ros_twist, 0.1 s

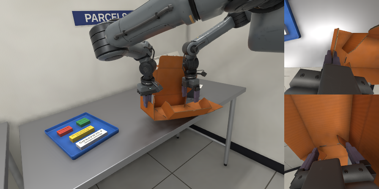R 494 -107 90, 2 -3 -100, 100 -7 3, 90. L 524 181 124, 17 1 -99, -10 -99 -3, 7. Base. Camera -153 585 490, 81 -46 -36, -52 -85 -9

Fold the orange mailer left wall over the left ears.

right_twist: {linear: {x: 0.000, y: 0.000, z: 0.000}, angular: {x: 0.00, y: 0.00, z: 0.00}}
right_gripper: {position: 0.090}
left_twist: {linear: {x: 0.009, y: 0.104, z: -0.066}, angular: {x: -0.03, y: 0.01, z: -0.01}}
left_gripper: {position: 0.030}
cmd_vel: {linear: {x: 0.000, y: 0.000}, angular: {z: 0.00}}
